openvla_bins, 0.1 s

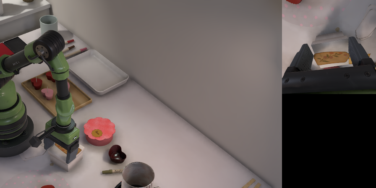R -252 176 1409, -18 78 59, -83 -45 34, 78. Camera 1157, 8 -75 -66

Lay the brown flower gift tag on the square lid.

128 128 128 128 128 128 211
